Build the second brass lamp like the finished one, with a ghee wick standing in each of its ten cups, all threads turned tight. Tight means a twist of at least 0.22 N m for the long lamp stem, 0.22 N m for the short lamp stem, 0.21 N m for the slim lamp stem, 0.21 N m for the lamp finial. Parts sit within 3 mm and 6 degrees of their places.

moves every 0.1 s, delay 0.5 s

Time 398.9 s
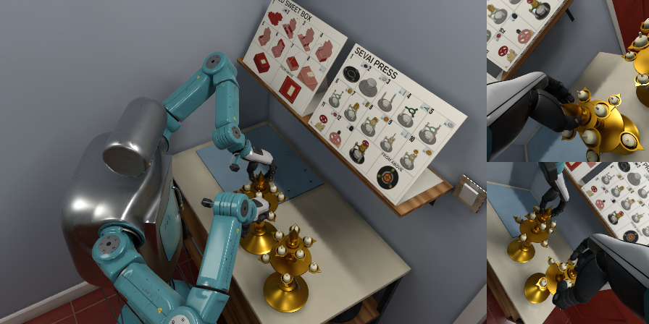C546 R506740417500600500567500575031t515515607i516578607m506543574e469720335 L513755476500600499411500454031t515476625i524431625m507430626e483691534

hold
hold
L500500500500501501500t500494499i500504500m500506499
L500500500500503501500
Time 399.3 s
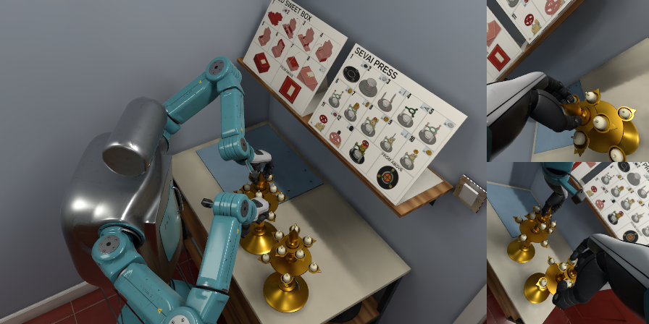C546 R506740417500600500567500575031t515515607i516578607m506543574e469720335 L513755477501600499429500429031t515476625i524431625m507430626e484689528

L500500500500506500500t500494500i500504500m500506500
L500500500500511500500t500498500i500501500m500501500
L500500500500527500500t500493498i500502499m500503498
L500501500500543500500t500488496i499505498m499505497
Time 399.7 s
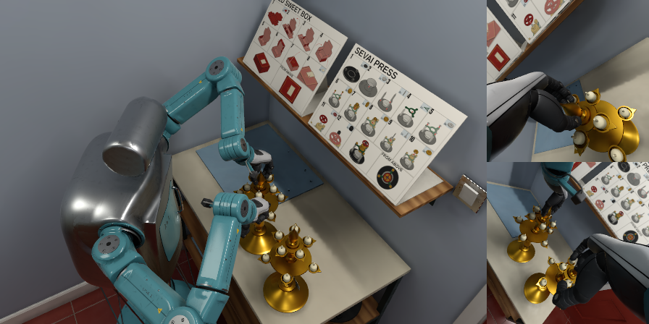C546 R506740417500600500567500575031t515515607i516578607m506543574e469720335 L513755476501600500429500429030t515476625i524431625m507431626e484689528

L500500500500552500500t500487496m500506497e484516548
L500500500500553500500t500487497i499505499m500506498
L500500500500553500500
L500500500499553500500e480527541
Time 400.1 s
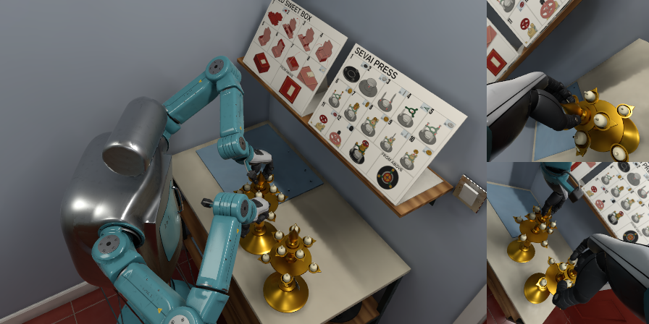C546 R506740417500600500567500575031t515515607i516578607m506543574e469720335 L513755476500600500420500440025t516474625i524433626m507434626e482690534

L500500500499551500500
L500500500500548500500
L501500500500547500500
L501500500500547499500
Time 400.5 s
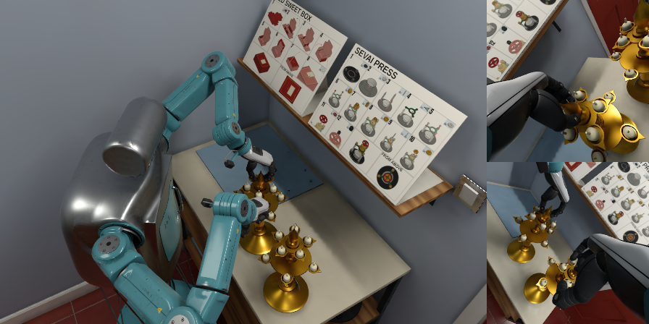C546 R506740417500600500567500575031t515515607i516578607m506543574e469720335 L513755476500600500401500510023t516472624i523434625m506434625e476699553

L500500500500548499500e513525497
L500500500500551500500
L501500499500553500500
L500500499500554500500e527509472
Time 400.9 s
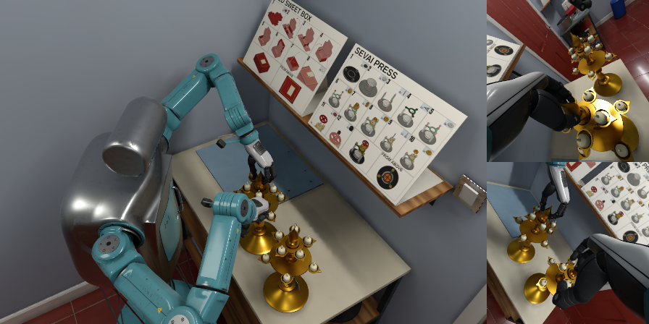C546 R506740417500600500567500575031t515515607i516578607m506543574e469720335 L513755477499600500433499574023t515472624i523434625m506434625e471709563

L500500499501555500500
L500500499501555500500
L499501499501554500500e526499456
L499501499501554500500
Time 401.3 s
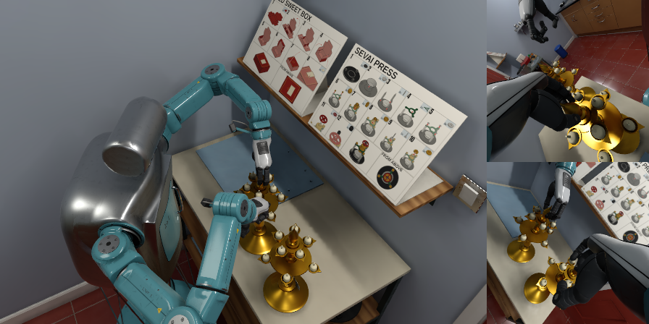C546 R506740417500600500567500575031t515515607i516578607m506543574e469720335 L513755477500600500498500600023t516472624i523434625m506434625e479718559

L499500499501545500500e516496462
L499500499501524500500
hold
Lt498488496
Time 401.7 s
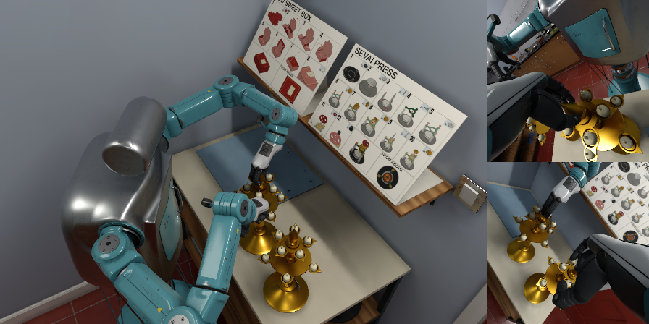C546 R506740417500600500567500575031t515515607i516578607m506543574e469720335 L513755477500600499570501572023t516472624i523434625m506434625e490720543

L499500500502501499500
hold
Lt498490498i500504499m500505499
L499500500501498500500t500496500i500502500m500502500
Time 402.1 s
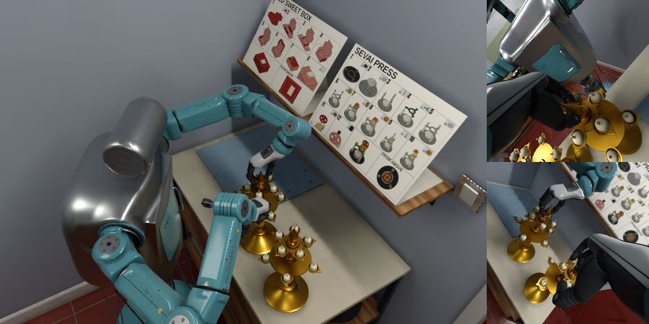C546 R506740417500600500567500575031t515515607i516578607m506543574e469720335 L513755476499600498595501530023t517472624i523434625m506434625e494719533

L500500500501493500500t501500500i500499500m500499500
L500500500501476500500t501501500i500498500
L500500500500458500500t500501500i500497500m500498500e484497535
L500500501500448500500t500501500m500498500
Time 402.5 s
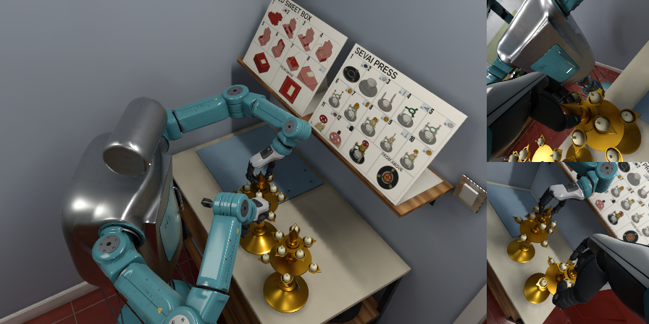C546 R506740417500600500567500575031t515515607i516578607m506543574e469720335 L513755477500600499596500529023t516473624i523434625m506435625e494719533

L499500501500446500500
L500500500500446500500e471495541
L500500500499446500500m500499500
L500499501499447500500
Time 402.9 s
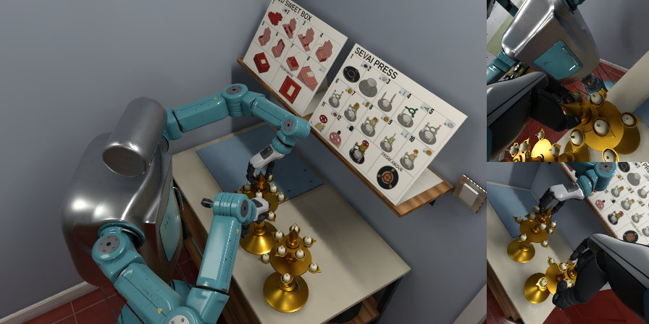C546 R506740416500600500567500575031t515515607i516578607m506543574e469720335 L513755476500600500586500551027t516475625i524433625m506433625e491719541

L499499501499448500500e474484521
L499500500499450500500
L500500499499452500500t499500500
L500499499500452500500
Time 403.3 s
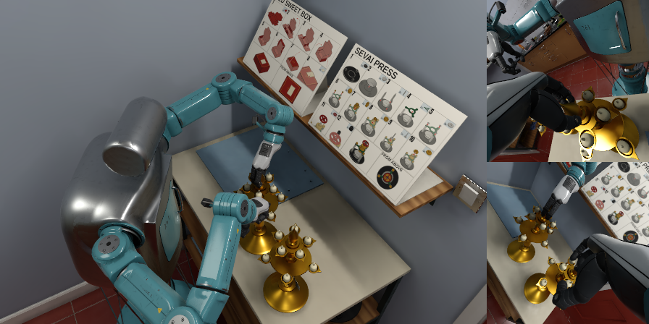C546 R506740417500600500567500575031t515515607i516578607m506543574e469721335 L513755476500600501524499597029t516475624i524431625m506431625e480717557

L500499500500452500500
L500500500500450500500e509474479
L500500499500448500500
L500500499500446499500
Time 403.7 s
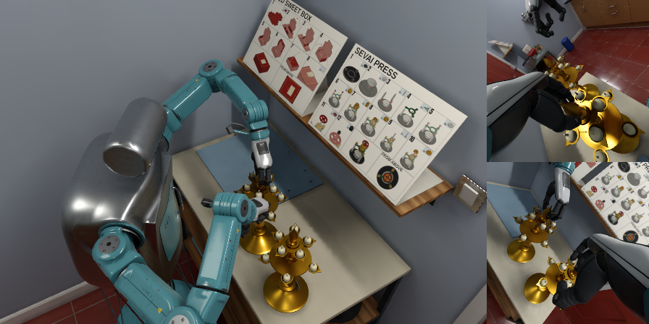C546 R506740417500600500567500575031t515515607i516578607m506543574e469721335 L513755477500600500452500587030t516475624i524431625m506431625e471710563

L501500500500446499500e519473451
L501500500500446500500
L500500500500445501500e515482447
L499500500501454501500
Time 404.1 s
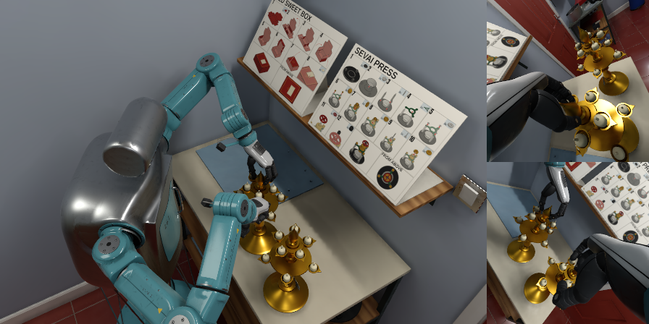C546 R506740417500600500567500575031t515515607i516578607m506543574e469720335 L513755477499600500406499534030t515476624i524431625m506431625e475699555

L499500499501474500500
hold
hold
hold
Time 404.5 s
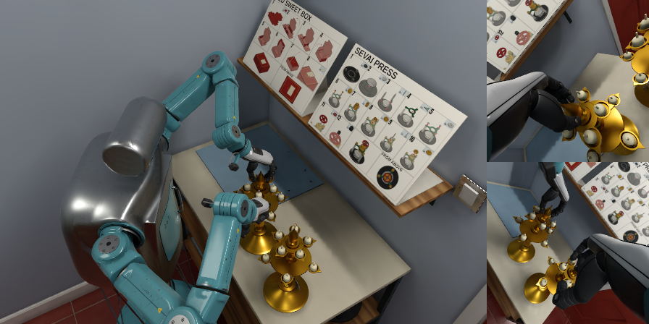C546 R506740417500600500567500575031t515515607i516578607m506543574e469720335 L513755477500600499410500457030t515476625i524431625m506431625e482690535

L500500500500501501500t500498500i500502500m500502500
L500500500500503500500t500494500i500505500m500505500
L500500500500506500500m500505500
L500500500500511500500t500499500m500505500
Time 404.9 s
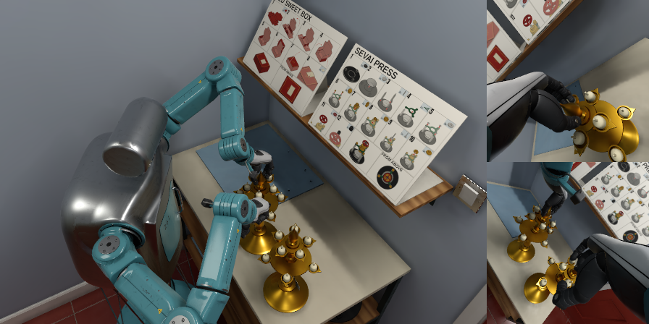C546 R506740417500600500567500575031t515515607i516578607m506543574e469720335 L513755476501600500428500430030t515476625i524431625m507431625e483689528

L500500500500527500500t500495498m500502499
L500501500500543500500t500489497i499504499m500504498e489510540
L500501500500551500500t501485496i499506498m500505497
L500500500500553500500
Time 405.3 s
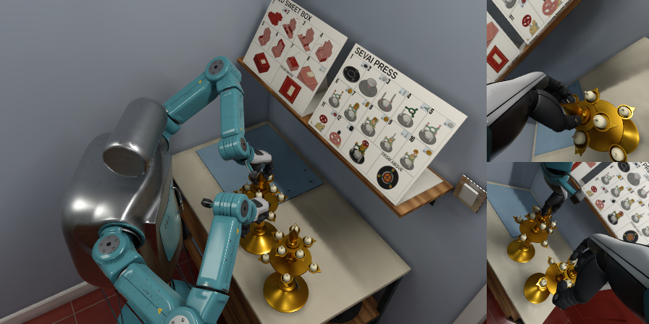C546 R506740417500600500567500575031t515515607i516578607m506543574e469720335 L513755476500600500426500432025t515474625i524433626m507433626e483689529

L500500500500554500500i499507498m500507497e480527547
L500500500500553500500m500507498
L500500500500550500500
L500500500499548500500
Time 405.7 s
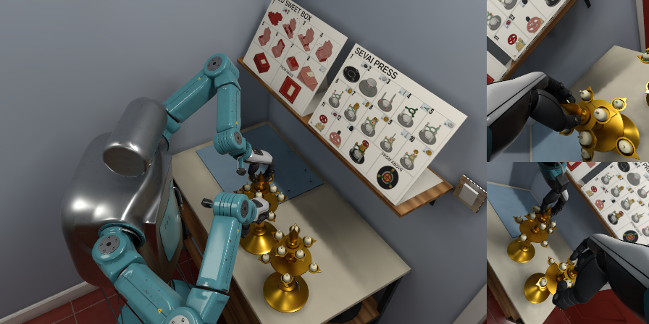C546 R506740417500600500567500575031t515515607i516578607m506543574e469720335 L513755476500600500404500472024t516473624i524434626m506434625e479693544

L500500500500547500500
L501500500500547500500
L500500500500548500500
L500500500500550500500
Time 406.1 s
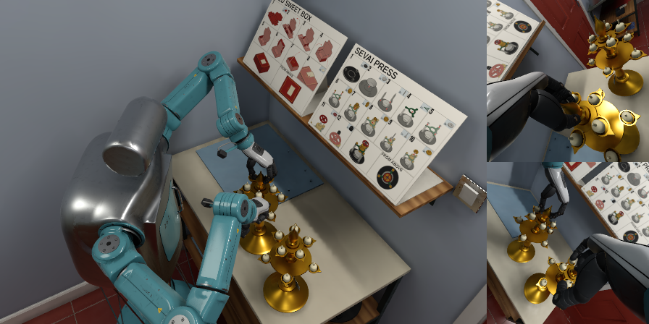C546 R506740417500600500567500575031t515515607i516578607m506543574e469720335 L513755476500600501412500548023t516472624i524435625m507434625e472705560

L500500500500553500500
L500500500500554499500e528509471
L500500500500554499500
L500500500500554500500
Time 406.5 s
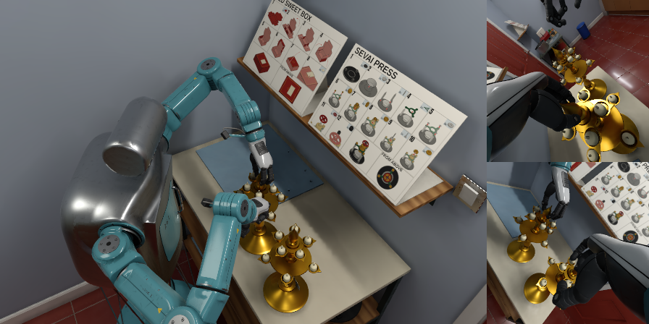C546 R506740417500600500567500575031t515515607i516578607m506543574e469720335 L513755477500600500462500593023t516472624i524435625m507435625e474713563

L500501500501554500500t499486496e525502458
L500500500501553499500
L500500500501543499500
L499500499501523500500
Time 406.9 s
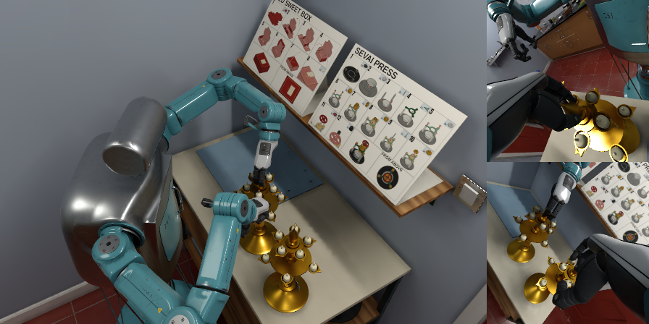C546 R506740417500600500567500575031t515515607i516578607m506543574e469720335 L513755477500600500537500593023t516472624i524435625m507434625e485718552

L499500500
L500500500501501499500
hold
Lt500489497i499505499m500505498
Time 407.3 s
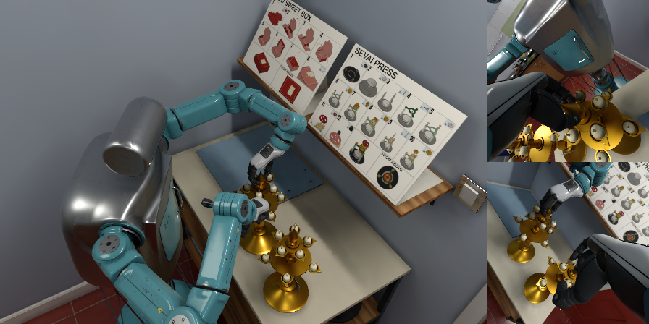C546 R506740417500600500567500575031t515515607i516578607m506543574e469720335 L513755477500600499591501541023t516472624i524435625m507434625e494720535

L500500500501498500500t500496499i500502499m500502499
L500500500501493500500t500501500i500499500m500499500
L500500500500476500500t500501500i500499500m500499500e492498520
L500500500500458500500t500502500i500498500m500498500
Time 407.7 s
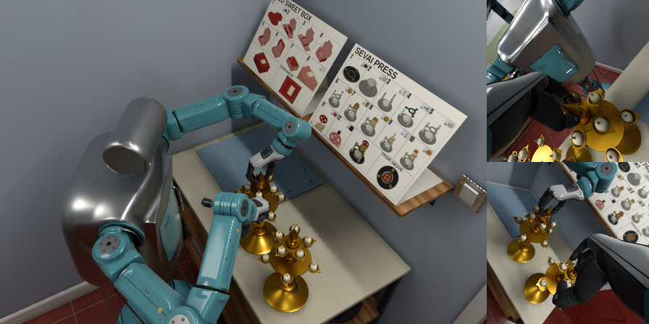C546 R506740417500600500567500575031t515515607i516578607m506543574e469720335 L513755477500600499596500529023t515473624i524435625m507435625e494720533

L500500501500448500500t500502500i500498500m500498500e477498544
L500500501500446500500i500498500m500498500
L500500500499446500500m500498500e470492542
L500500500499446500500
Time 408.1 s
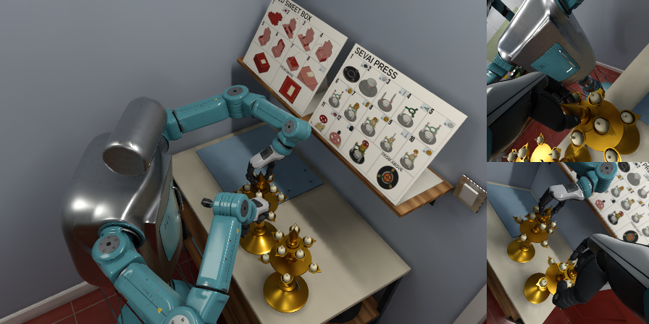C546 R506740416500600500567500575031t515515607i516578607m506543574e469721335 L513755476500600500593500537026t515474624i524434625m507433625e493719537

L500499501499447500500
L499499500499448500500
L499500500500450499500
L500500500500452499500e487481505
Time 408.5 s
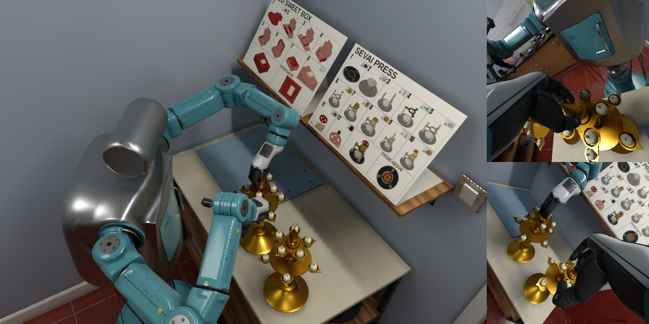C546 R506740417500600500567500575031t515515607i516578607m506543574e469721335 L513756477500600501543499590030t515476624i524431625m507431625e483717554

L500499499499453500500
L500499499499452500500
L500500500499451500500e508474478
L500500499500448500500
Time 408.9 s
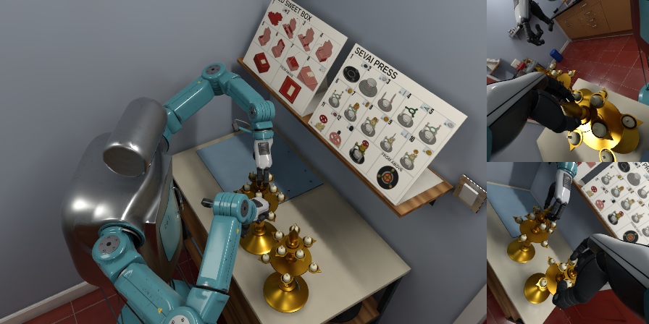C546 R506740417500600500567500575031t515515607i516578607m506543574e469721335 L513756477500600501468499595031t515476624i524431625m507430625e473712563

L500500499500447500500
L501500500500446500500e520475453
L501500500500446500500
L500500500501446500500e516481447
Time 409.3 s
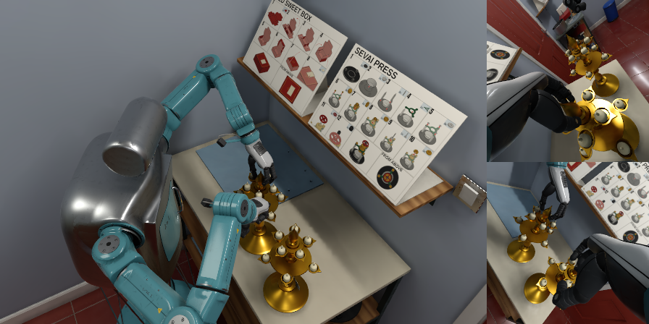C546 R506740417500600500567500575031t515515607i516578607m506543574e469720335 L513756477500600500414500552031t515476624i524431625m507430625e473703559

L499500500501454500500
L499500499501474500500
hold
hold
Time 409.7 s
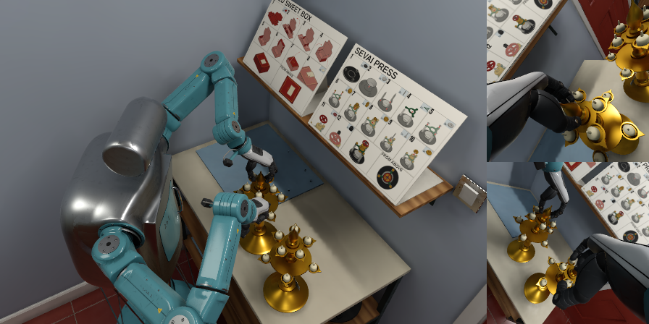C546 R506740417500600500567500575031t515515607i516578607m506543574e469720335 L513755477500600499403500477031t515476624i524431625m507430625e480692540

hold
L500500500t500498500i499502500m500502500
L500500500500502500500t500494500i499505500m500506500
L500500500500506500500i500505500
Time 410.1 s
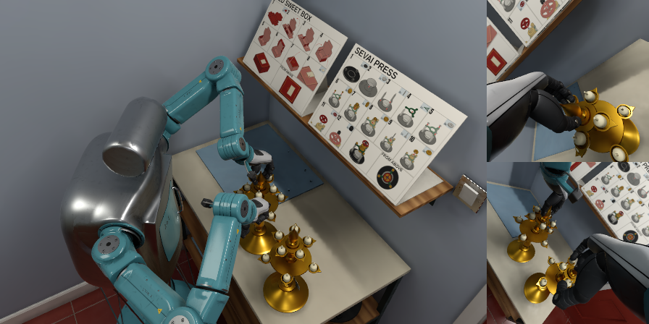C546 R506740416500600500567500575031t515515607i516578607m506543574e469720335 L513755476501600500427500432031t515476624i524431625m507430625e484689529

L500500500500511500500t501500500i500505500m500506500
L500500500500527500500t500496499i500502499m500502499
L500500500499543501500t500490498i499503499m499503498e488511541
L499500500499551501500t500485496i499505498m499505497
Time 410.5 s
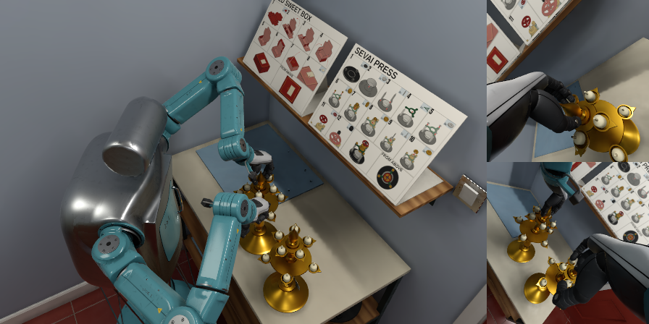C546 R506740416500600500567500575031t515515607i516578607m506543574e469720335 L513755476500600500427500432029t515476624i524432625m507431626e484689529

L499500500500553500500i499506498
L500500500500553499500i499508498m500507497e479525547
L500500501500553500500m500507498
L500500501500551500500
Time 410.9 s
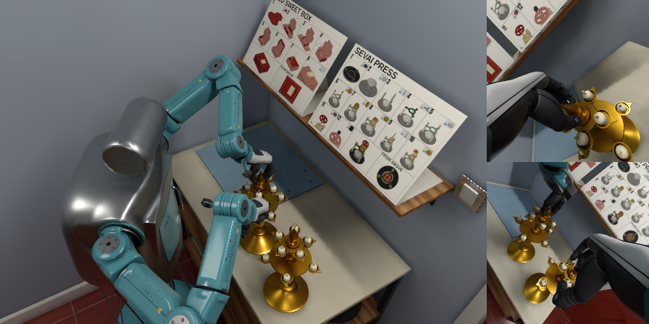C546 R506740416500600500567500575031t515515607i516578607m506543574e469720335 L513755476500600500410500456025t516474625i524435626m507435626e481692539

L501500500499548500500
L501500500499546500500
L501500500499545501500
L501500500500547501500
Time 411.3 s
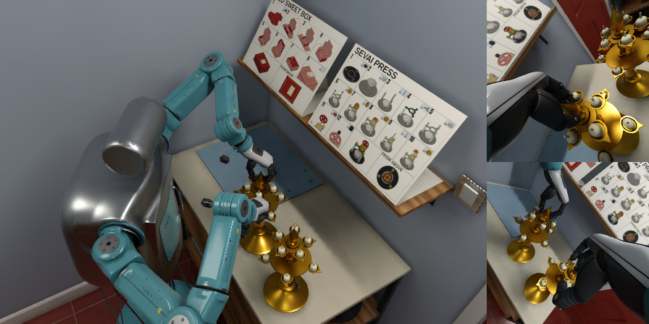C546 R506740417500600500567500575031t515515607i516578607m506543574e469721335 L513756476500600501405500531023t516472624i524435625m506434625e473702558

L500500500500550500500
L500500500500553500500
L500500500500554501500t498487497i499507498
L500500500501554501500e530507464
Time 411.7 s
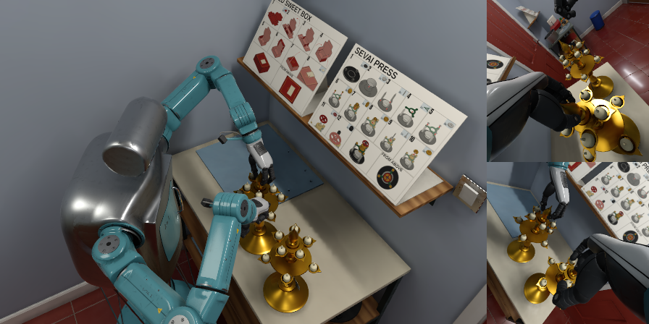C546 R506740417500600500567500575031t515515607i516578607m506543574e469720335 L513756476501600500448500585023t516473624i524435625m506435625e472712563

L500500500501553501500
L500500499501553501500e526500456
L500500499501554501500
L500500499501544500500
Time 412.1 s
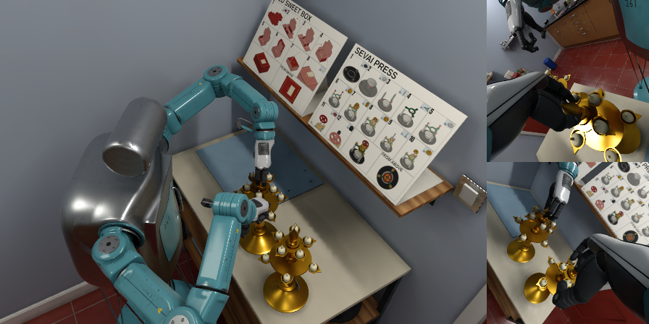C546 R506740417500600500567500575031t515515607i516578607m506543574e469720335 L513756477501600500519500598023t516472624i524435625m506435625e482718556

L500500499501523500500
hold
L500500500501501501500
hold
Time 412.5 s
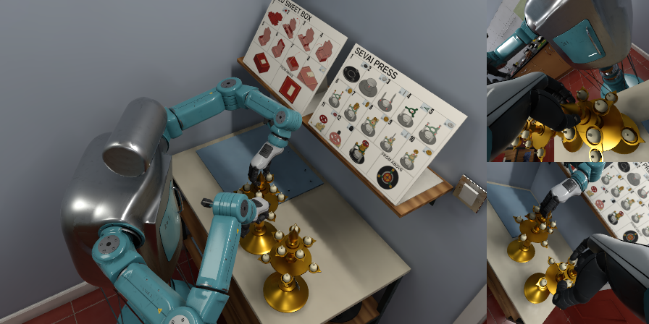C546 R506740417500600500567500575031t515515607i516578607m506543574e469720335 L513756477500600499582500557023t515472624i524435625m506435626e492719538

hold
L500500499500498500500t499489497i499506498m500505498
L500500499500492500500t500496499i500502499m500502499
L500500500500474500500t500501500i500499500m500499500e491498522
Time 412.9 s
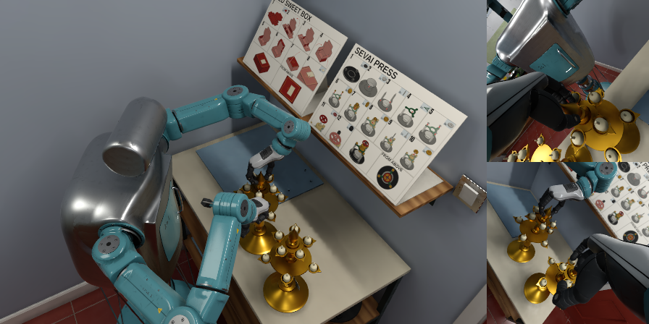C546 R506740417500600500567500575031t515515607i516578607m506543574e469720335 L513756477500600499596500530023t515473624i524435625m506435626e494720533

L500500500500457500500t500501500i500499500m500499500
L500500500500448500500t500501500i500498500m500498500e477497543
L500500500500447500500t501502500i500498500m500498500
L500499500499447500500t501502500i500497500m500498500
